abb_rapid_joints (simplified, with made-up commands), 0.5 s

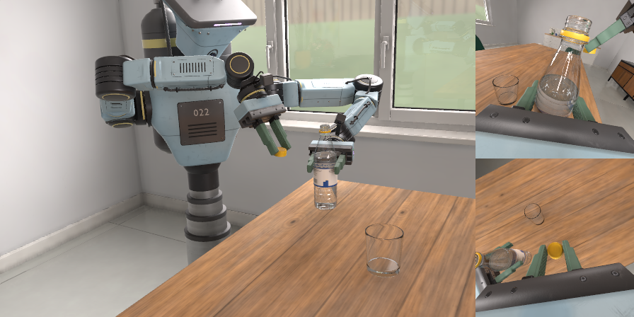R joints 112 2 -95 85 -98 67 -122, 499 129 1026, 51 29 -81, 50 -87 0, 31. L joints 96 87 -117 133 137 15 -59, 448 254 946, 82 -56 -14, -56 -83 0, 56. Torso joints 172. Camera 1469 -148 1295, -94 17 -28, 20 98 -6
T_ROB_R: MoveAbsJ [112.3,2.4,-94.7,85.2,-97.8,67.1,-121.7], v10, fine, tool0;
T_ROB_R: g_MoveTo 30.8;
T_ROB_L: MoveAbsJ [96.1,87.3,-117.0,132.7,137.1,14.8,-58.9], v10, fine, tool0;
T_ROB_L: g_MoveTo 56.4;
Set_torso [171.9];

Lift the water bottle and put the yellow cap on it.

T_ROB_R: MoveAbsJ [117.1,1.0,-89.0,87.9,-88.4,74.3,-123.5], v200, fine, tool0;
T_ROB_R: g_MoveTo 25.3;
T_ROB_L: MoveAbsJ [94.3,71.2,-120.7,133.3,132.3,22.1,-55.9], v300, fine, tool0;
T_ROB_L: g_MoveTo 51.0;
